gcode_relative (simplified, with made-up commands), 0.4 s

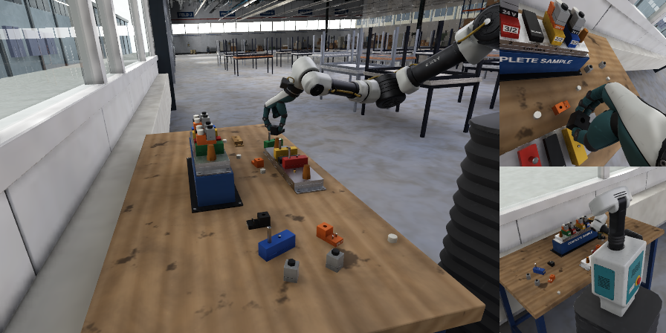R 439 -609 1039, 0 0 -100, 49 -87 0, 22, tips 15 28 124, 24 66 125, 7 66 125, -10 42 56, -22 42 51. Base. Camera 968 338 1327, -38 -85 -37, -91 42 -4

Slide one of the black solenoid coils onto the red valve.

G91 G1 X0.3 Y0.0 Z-0.2 A0.0 B0.0 C0.0 S7.6
M100 (base) 9.8 85.5 -1.8
